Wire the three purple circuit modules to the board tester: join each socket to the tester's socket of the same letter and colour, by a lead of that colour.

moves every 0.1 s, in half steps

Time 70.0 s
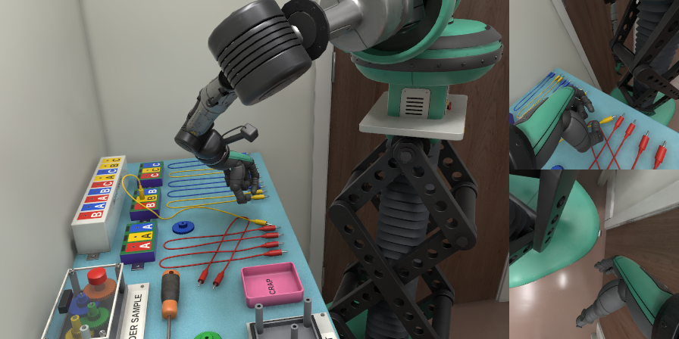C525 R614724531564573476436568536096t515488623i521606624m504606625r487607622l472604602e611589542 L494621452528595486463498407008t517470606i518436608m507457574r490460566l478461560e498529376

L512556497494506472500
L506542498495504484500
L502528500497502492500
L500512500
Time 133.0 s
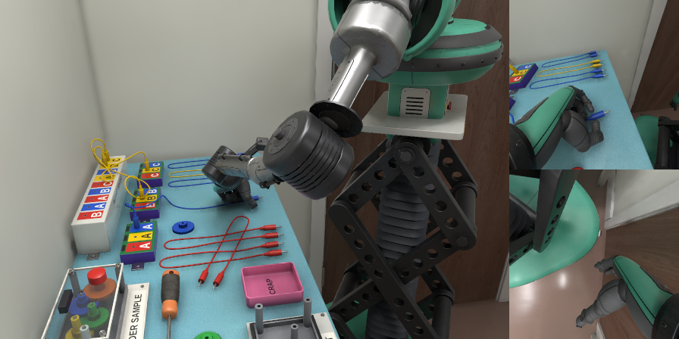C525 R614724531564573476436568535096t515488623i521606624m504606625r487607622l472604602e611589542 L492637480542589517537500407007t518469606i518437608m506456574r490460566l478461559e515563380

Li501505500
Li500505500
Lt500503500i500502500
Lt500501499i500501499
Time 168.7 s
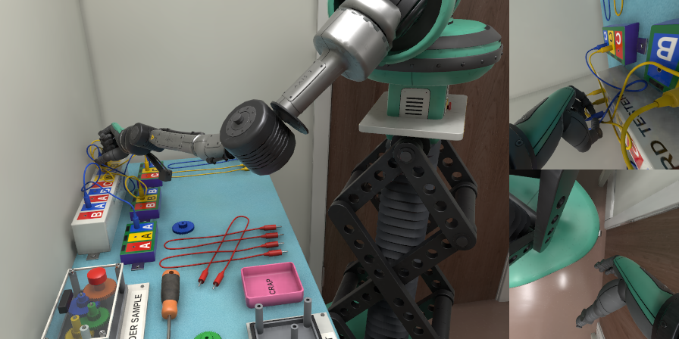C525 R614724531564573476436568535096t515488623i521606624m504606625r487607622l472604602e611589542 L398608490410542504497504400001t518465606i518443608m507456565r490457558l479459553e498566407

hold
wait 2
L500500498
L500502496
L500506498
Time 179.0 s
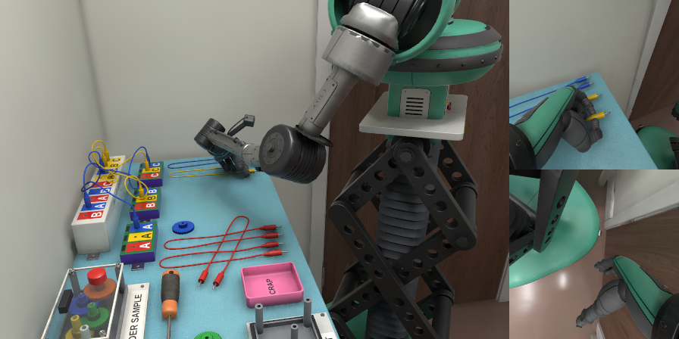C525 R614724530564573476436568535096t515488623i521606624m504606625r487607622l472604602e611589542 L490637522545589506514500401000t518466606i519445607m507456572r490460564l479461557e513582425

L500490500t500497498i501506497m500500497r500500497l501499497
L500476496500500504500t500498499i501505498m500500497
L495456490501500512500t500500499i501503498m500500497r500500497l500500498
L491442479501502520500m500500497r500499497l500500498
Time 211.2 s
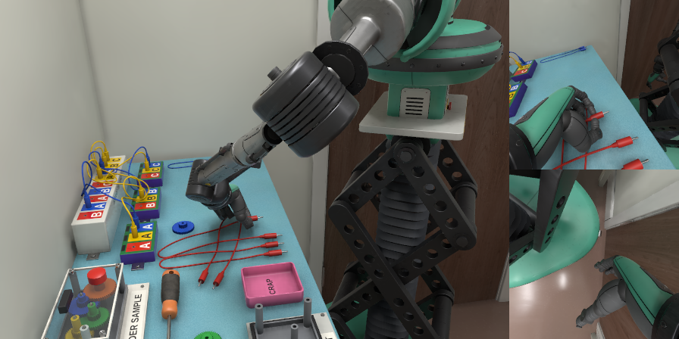C525 R614724531564573476436568535096t515488623i521606624m504606625r487607622l472604602e611589542 L491633451544589509521500402001t518466606i519444608m506455563r490457556l478458551e512542368

L456508491500486500500
L466514494500488500500
L480516497500492500500
L490514497e496504506
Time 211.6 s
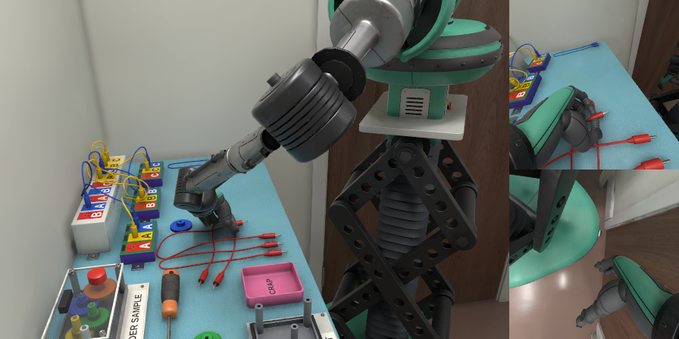C525 R614724531564573476436568535096t515488623i521606624m504606625r487607622l472604602e611589542 L483636449543589513529500404001t518466606i519445608m506455563r490457556l478458551e512544370

Lt500495498i500507497
hold
hold
Li502508496
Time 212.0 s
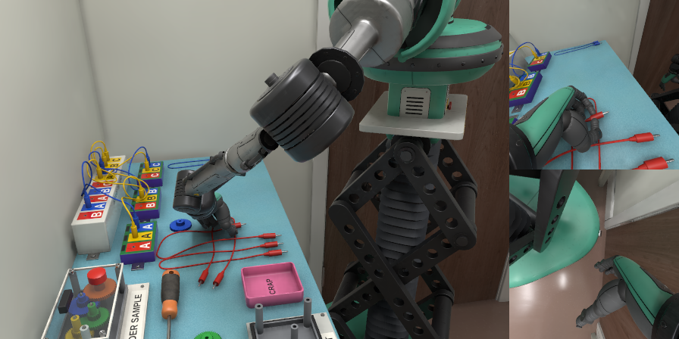C525 R614724530564573476436568535096t515488623i521606624m504606625r487607622l472604602e611589542 L483636449543589513529500404001t517466606i518445609m506455563r490457556l478458551e511544370

Lt501493497i502509495
hold
Lt501495497i501505496m500501502r500500502l501501501
Lt501500500i499497498m500502507r500502506l501501503
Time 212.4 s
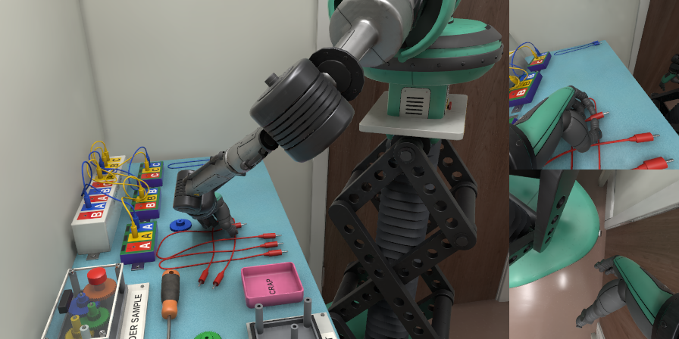C525 R614724530564573476436568535096t515488623i521606624m504606625r487607622l472604602e611589542 L483637449543589513529500404001t517466606i519445609m506455563r490457557l478458551e511544370

Lt500504502i498492499m500500508r500502505l501502507
Lt500505502i499492500m500500506r500501507
Lt500504500i499495500m500500502l500501504
Lm500500502r500500502
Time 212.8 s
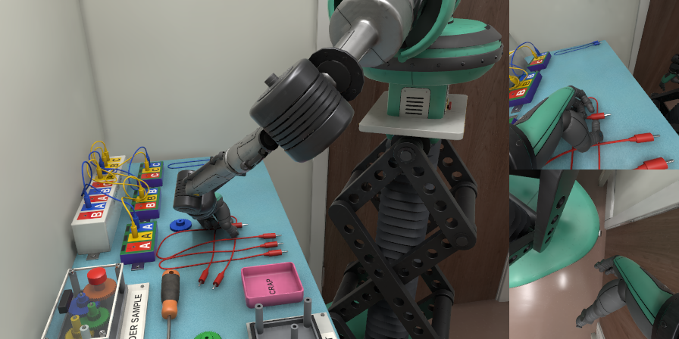C525 R614724531564573476436568535096t515488623i521606624m504606625r487607622l472604602e611589542 L483637449543589513529500404008t518470607i518436608m506456571r490459565l479460558e511544370

Lm500500503r500500501l500501501
Li500501500m500500502
Li500501500m500500501
L500498500t500499500
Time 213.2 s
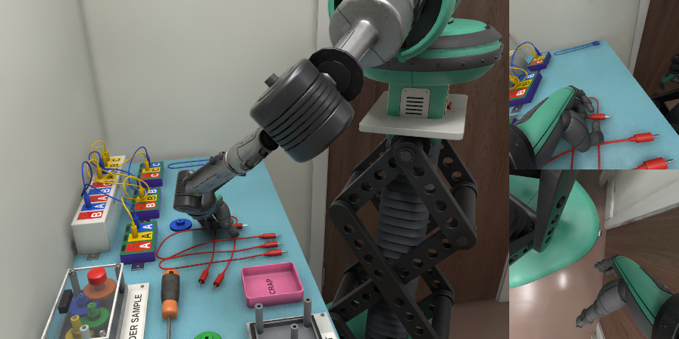C525 R614724531564573476436568535096t515488623i521606624m504606625r487607622l472604602e611589542 L483637449543589513529500404009t518470606i518436608m506456574r490460566l479461559e511544370

L500492500
L500484500
L500476500
L500474500
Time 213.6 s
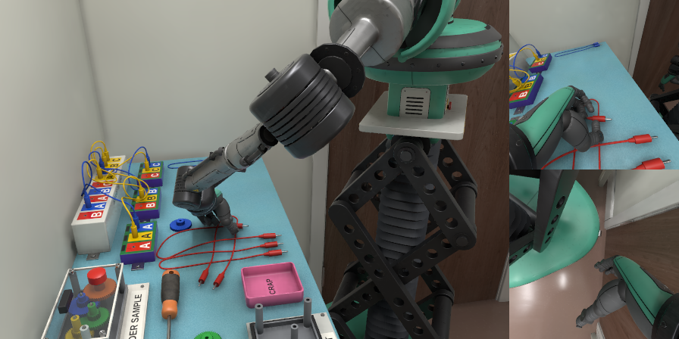C525 R614724531564573476436568535096t515488623i521606624m504606625r487607622l472604602e611589542 L483635449543589513529500404008t518469606i518436608m507456574r490460566l479461559e511542369

L500476500
L500480500
L498488500
hold
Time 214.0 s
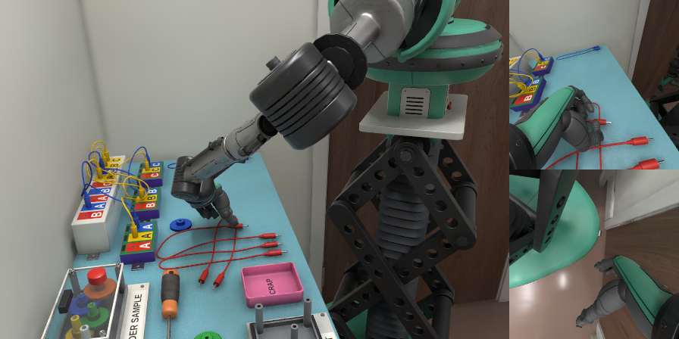C525 R614724531564573476436568535096t515488623i521606624m504606625r487607622l472604602e611589542 L483630449543589513529500404008t518469606i518436608m507456574r490460566l479461559e511539368

hold
hold
hold
L502486500t499506500i499494500
L504470500t499512501i499489500
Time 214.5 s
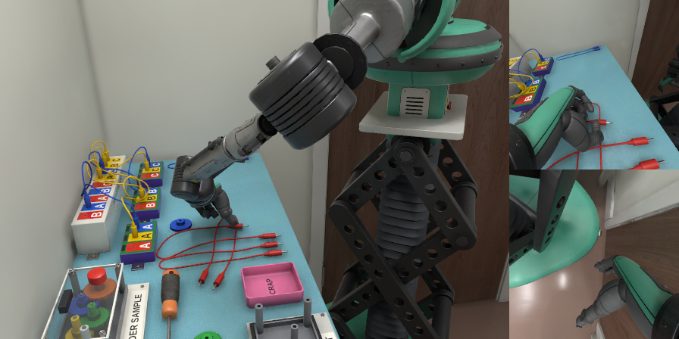C525 R614724530564573476436568535096t515488623i521606624m504606625r487607622l472604602e611589542 L483629449543589513529500404010t518471606i517435608m506456574r490460566l479461559e511539368

L510458497504508500500t498515503i498485503
L520452495508516501500t497516510i498483511
L537454492514524501500t498515515i498485515
L551464487518530501500t500509512i500492511
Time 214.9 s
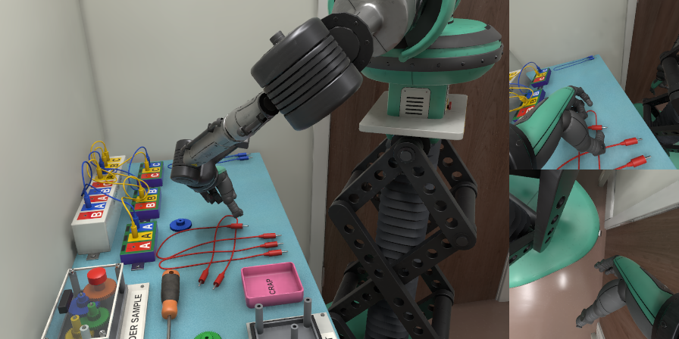C525 R614724531564573476436568535096t515488623i521606624m504606625r487607622l472604602e611589542 L487620448543589514519505402041t515491617i515413619m506456574r490460566l479461559e512532365

L559490486518532501500
L557514488518530501500
L543530491516526499500t500501500
L524534494510520499500
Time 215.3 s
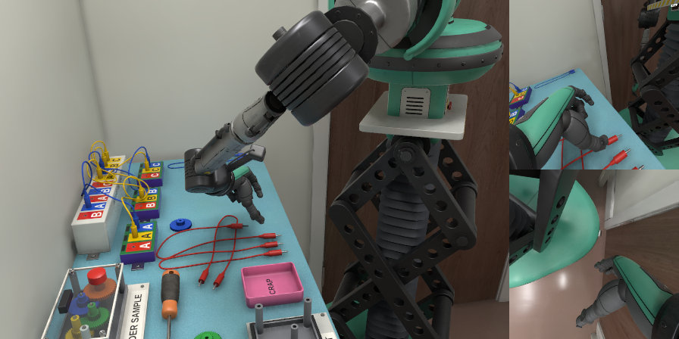C525 R614724531564573476436568535096t515488623i521606624m504606625r487607622l472604602e611589542 L498621446545588515498518402046t516495623i515411624m506456574r490460566l479461559e513532365

L512530497506512500500
L504522500
L500512500
L500504500
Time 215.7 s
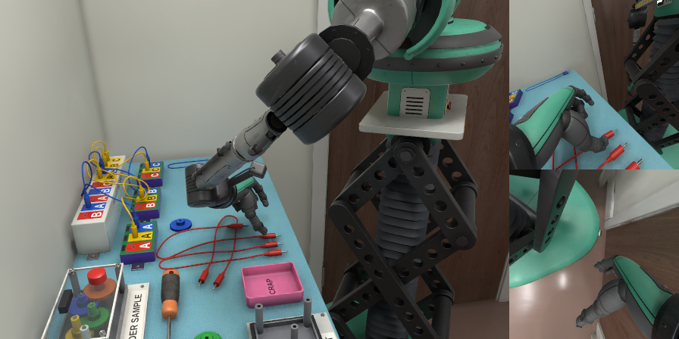C525 R614724530564573476436568535096t515488623i521606624m504606625r487607622l472604602e611589542 L500626446546587515493521402047t515496623i515411624m506456574r490460566l479461559e513537366

L500500500
hold
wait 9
L500510500
L502522500500502500500
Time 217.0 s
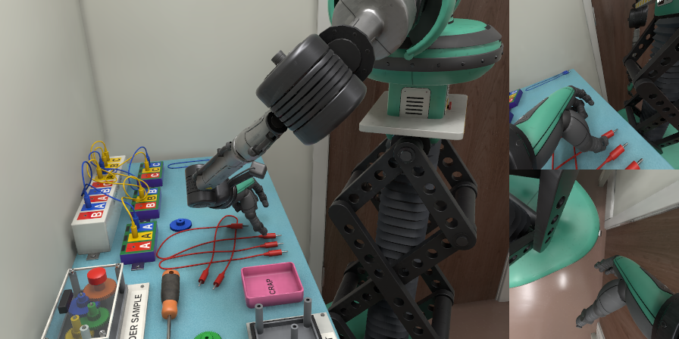C525 R614724531564573476436568535096t515488623i521606624m504606625r487607622l472604602e611589542 L500626446546587515493521402047t515496623i515411624m506456574r490460566l479461559e513538366

L502524500
L502520502
L499512508
L501504516
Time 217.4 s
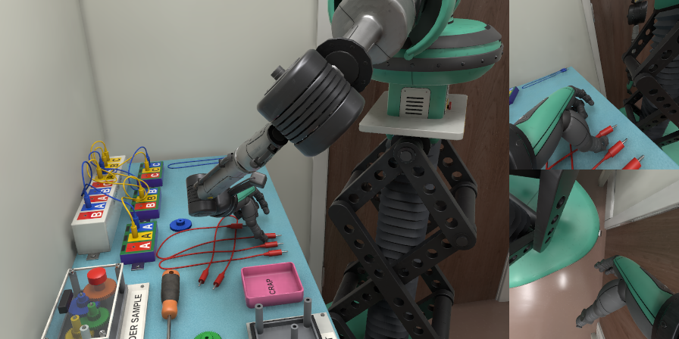C525 R614724530564573476436568535096t515488623i521606624m504606625r487607622l472604602e611589542 L500631446546587515492521402047t516496623i515411624m506456574r490460566l479461559e513542367

L502500526t499500501
L504500530t498500501
L503500522t497499500
Lt496497500
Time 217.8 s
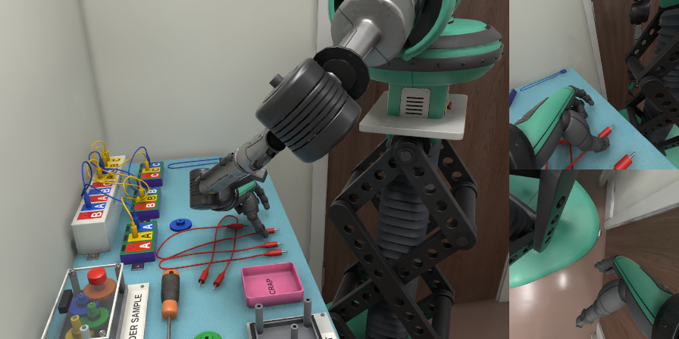C525 R614724531564573476436568535096t515488623i521606624m504606625r487607622l472604602e611589542 L500631451546587514492520402049t516498624i515411624m506456574r490460566l479461559e513544369

Lt496497500
Lt496498500
Lt496498500
L500502500t499498498i500502495
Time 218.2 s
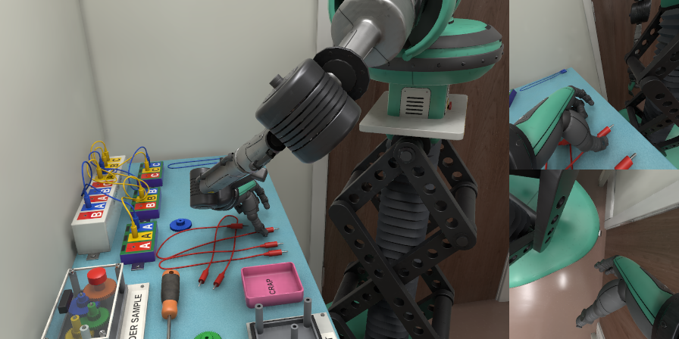C525 R614724530564573476436568535096t515488623i521606624m504606625r487607622l472604602e611589542 L500630451546587514492520402047t515496623i515411624m506456574r490460566l479461559e513544369

L500506494t500495493i500505492
L503512488i500504492
L503512488t501496493i500504493
L503510490t501495491i500504492
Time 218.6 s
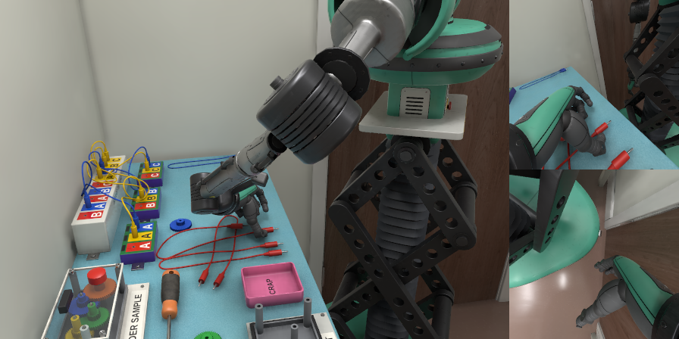C525 R614724531564573476436568535096t515488623i521606624m504606625r487607622l472604602e611589542 L501632450546587515492521402040t515491617i515417615m506456574r490460566l479461559e513545369

L503512492496500500500t501495492i501504493
L503512492490500501500t501495494i501504496
L502510494488500501500t500496497i500505499
L500508494488500501500t500495498i500504500
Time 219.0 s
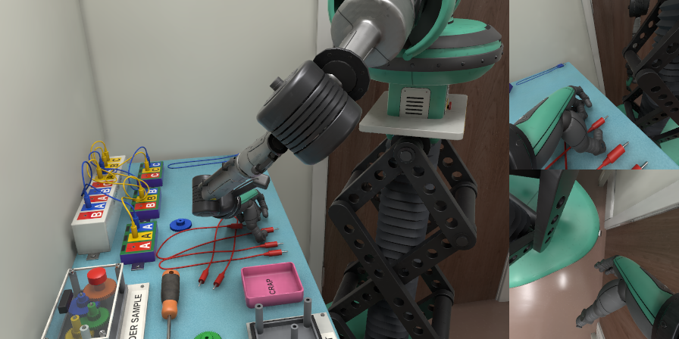C525 R614724531564573476436568535096t515488623i521606624m504606625r487607622l472604602e611589542 L501635448546588511492516402030t516484608i516423608m506456574r490460566l479461559e513545369

L500506494490500501500i500505500
L500506494490500501500t501495500i501505500
L501506492488500501500t501496500i501505500
L501506492488500501500i501505500
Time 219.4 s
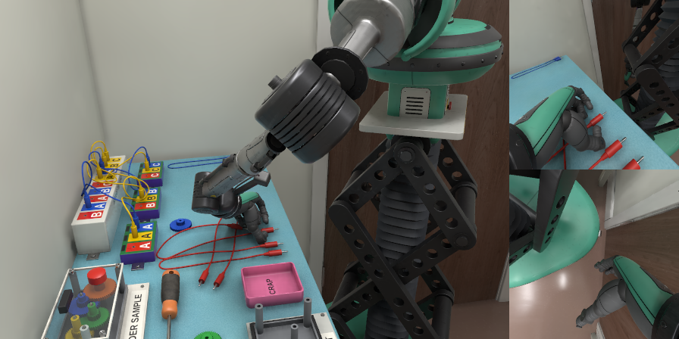C525 R614724531564573476436568535096t515488623i521606624m504606625r487607622l472604602e611589542 L501636446545589503492507401020t517478607i517430608m506456574r490460566l479461559e512544369

L501504492488500501500i500505500
L501506492490500501500t500498500i500505500
L500504496494500500500t500497500i500505500
Lt501496500i501505500
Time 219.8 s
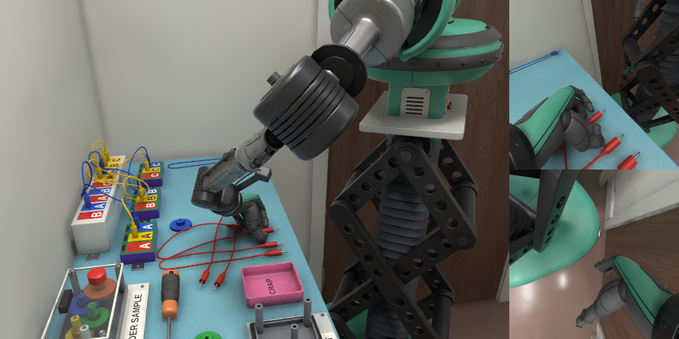C525 R614724531564573476436568535096t515488623i521606624m504606625r487607622l472604602e611589542 L501637445544590497492501400015t517476607i517435608m506456574r490460566l479461559e512543369

L500504498498500498500t501496500i501505500
Lt500496500i500505500
L502504498t500496500i500505500
Lt500496500i501505500
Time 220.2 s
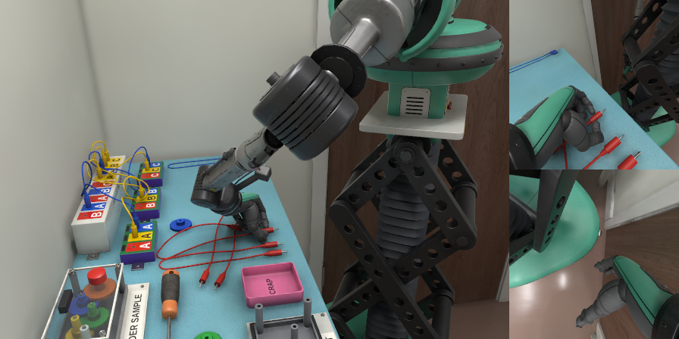C525 R614724531564573476436568535096t515488623i521606624m504606625r487607622l472604602e611589542 L501637445544590496491500400007t518471607i518442608m507456574r490460566l479461559e512543369

Lt500496500i501505500
Lt500500499i500501499
Lt500497498i500503497m500500499r500500499l500499500
Lt501495497i501505496m500500497r500500497l500500498
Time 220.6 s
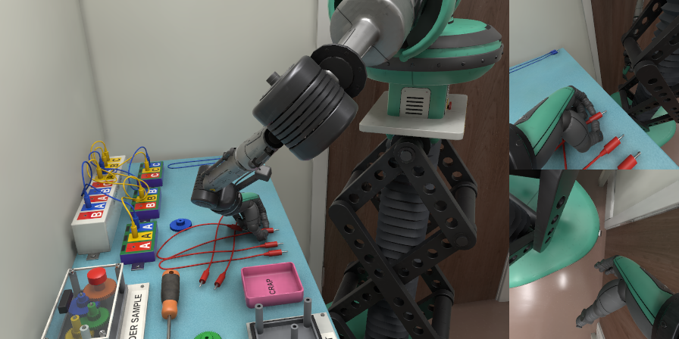C525 R614724531564573476436568535096t515488623i521606624m504606625r487607622l472604602e611589542 L501637445544590496492500400003t517468606i519444608m507456574r490460566l479461559e512543369

Lt501494497i501506496l500500497
Lt501495498i502507497m500500497r500500497
Lt500495498i501508497m500500497r500500497l500499498
Lm500500497l500499498
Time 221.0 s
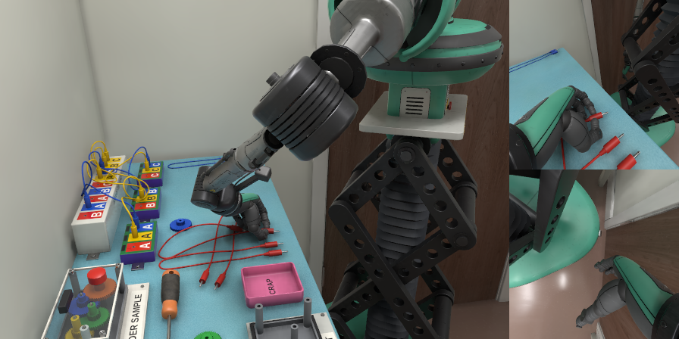C525 R614724531564573476436568535096t515488623i521606624m504606625r487607622l472604602e611589542 L501637445544590496492500400001t518466606i519445608m507456569r491460562l479461555e512544369

Li501508496m500500497r500500497l500499498
hold
Lm500500497r499499497l500499498
L500502500
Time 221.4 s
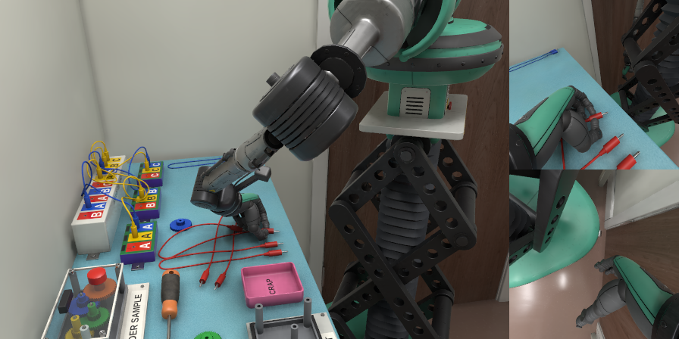C525 R614724531564573476436568535096t515488623i521606624m504606625r487607622l472604602e611589542 L501637445545589496492500400000t518466606i519445608m507456567r491460559l479460553e512544369

L496494500m500500497l500499498
L490480501500500502500m500499498r500499498
L482460505501500508500t501497498i502507496m500499498
L477440509501500514500t501499499i501505497r500498499
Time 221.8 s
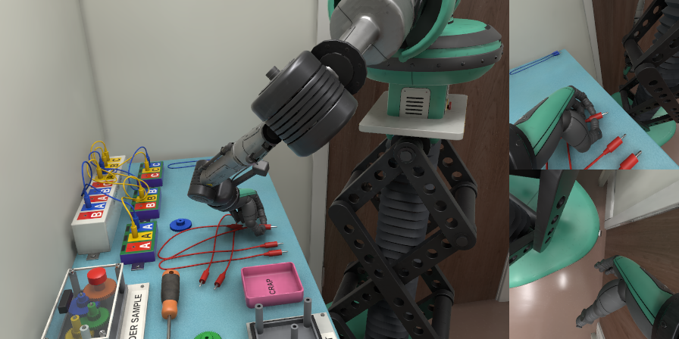C525 R614724530564573476436568535096t515488623i521606624m504606625r487607622l472604602e611589542 L499633445542590496492500400001t517466606i519445608m507455563r490458556l478458551e512541368

L475416512503498522500t501500499m500500501r500499501l500500501
L473396516502498526500i500504497m500501502
L474382522502498530500t500499499m500501502r500501502
L474374532502500532500t500497499i501505498m500500501r500500501
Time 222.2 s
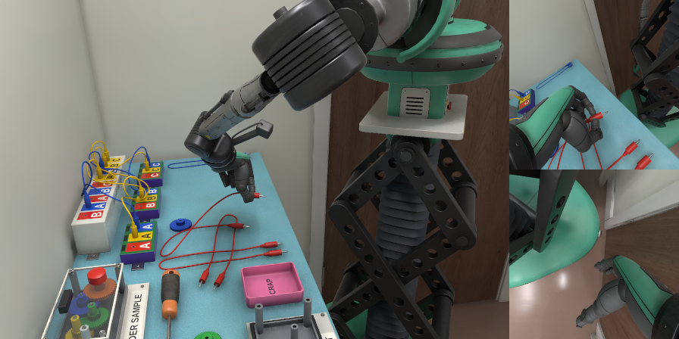C525 R614724531564573476436568536096t515488623i521606624m504606625r487607622l472604602e611589542 L493613448525597498493499400001t518467606i519445608m507456564r490458557l478458552e512524364

L473374544504500532500i501506497m500499500r500500499
L470382556504498532500t500496498m500499499l500500499
L465394572502498534500i502507496
L458408585502498534500t501495497i502508495m500500499r500499499
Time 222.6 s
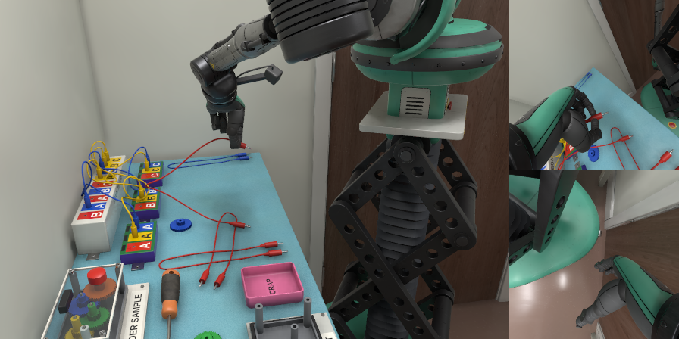C525 R614724531564573476436568535096t515488623i521606624m504606625r487607622l472604602e611589542 L486588460500600499494499400001t517466606i519445608m507455564r490458557l478458551e513516363

L445430599504498534500e447604543
L435450604504498536500
L425470605503498538500
L417490603503498538500
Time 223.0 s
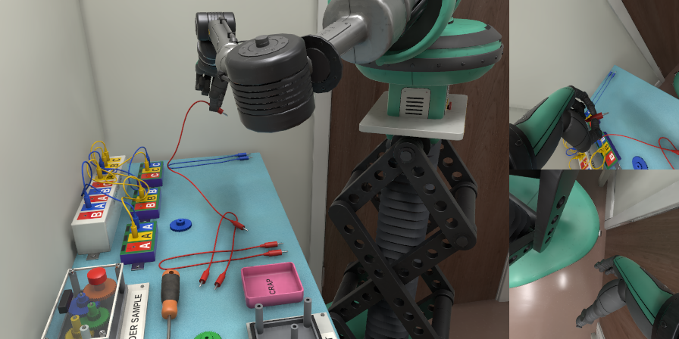C525 R614724530564573476436568535096t515488623i521606624m504606625r487607622l472604602e611589542 L472576481475597501495500400001t518466606i520445608m507455563r490457556l478458551e501539376

L409508596503498540500
L404522588503498540500
L399536576503498542500
L394548565503500542500
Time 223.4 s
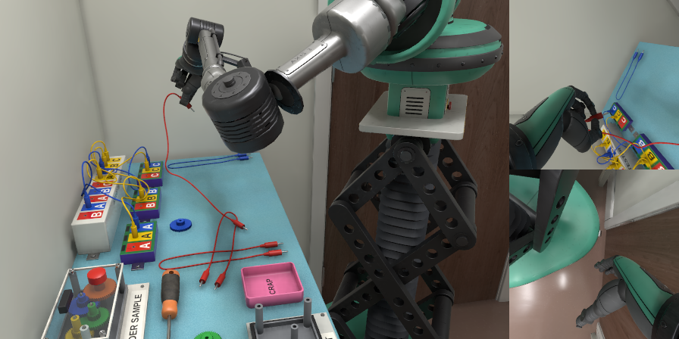C525 R614724531564573476436568535096t515488623i521606624m504606625r487607622l472604602e611589542 L454578498452588502497501400001t518466606i520445608m507455563r490457556l478458551e493552395

L392562551503500542500
L393576539503500542500
L404596524503498542500
L419610511503498542500
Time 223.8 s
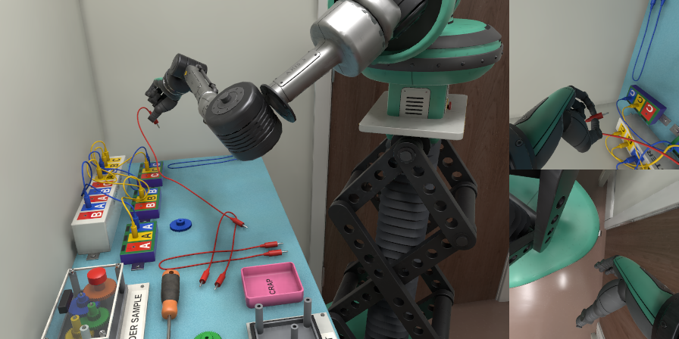C525 R614724531564573476436568535096t515488623i521606624m504606625r487607622l472604602e611589542 L430590509428570503497502400001t518466606i520445608m507455563r490457556l478458551e494560406

L448616501502500538500
L472612494500500532500
L490596493500500524500
L501576492501502516500
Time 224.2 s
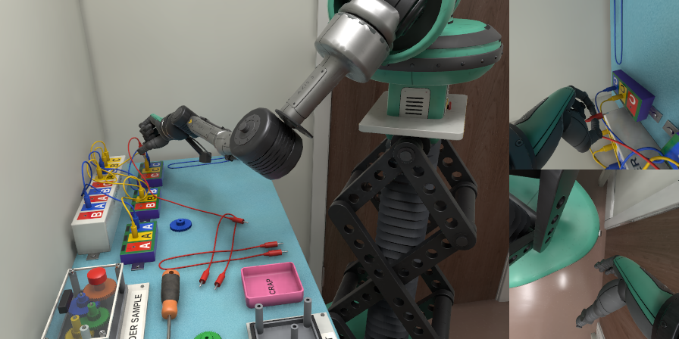C525 R614724530564573476436568535096t515488623i521606624m504606625r487607622l472604602e611589542 L419612510413549503498503400001t518466606i520445608m507455563r490457556l478458551e503573414

L504552494499502510500t501496498i500507496m500500499
L504534496t502497498i500506496
Lt501499499i500504497m499500500
L500506498m500500502r500501501l501500501
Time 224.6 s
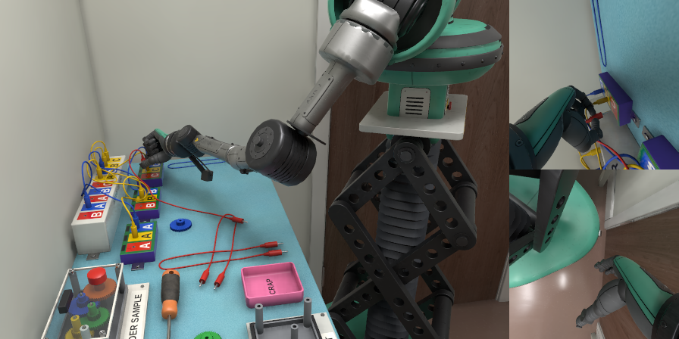C525 R614724531564573476436568535096t515488623i521606624m504606625r487607622l472604602e611589542 L419620509411545504497503400001t518466606i519445608m507455562r490457556l478458551e508577416

L500502498l501501501
Lm500501502r500501502
hold
hold
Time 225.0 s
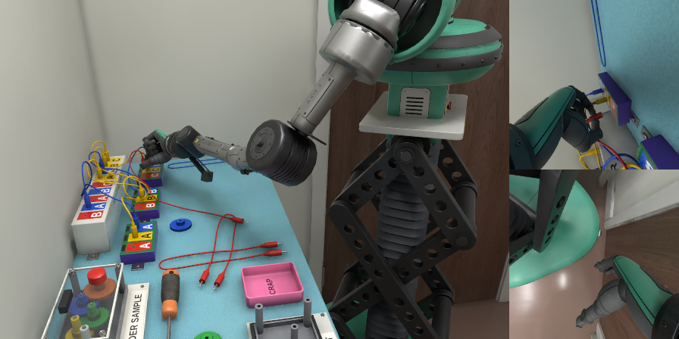C525 R614724531564573476436568535096t515488623i521606624m504606625r487607622l472604602e611589542 L419620509411545504497503400001t519466606i519445608m506456565r490458558l479459552e508577416

L500506498
L500510496
L500510496
L500506498
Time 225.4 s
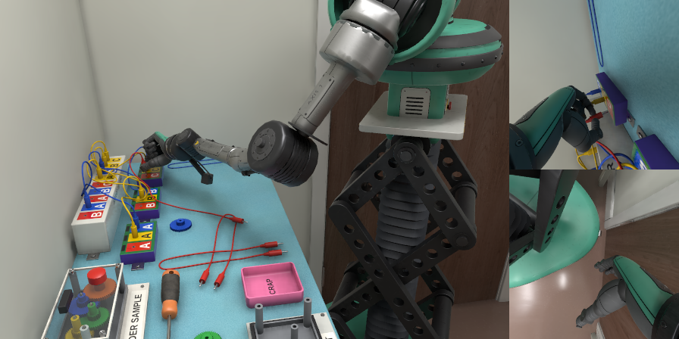C525 R614724531564573476436568535096t515488623i521606624m504606625r487607622l472604602e611589542 L419621508411545504497503400001t519466606i519445608m506456565r490458558l479459552e509578416

L500508500
L500510500
hold
L500504500
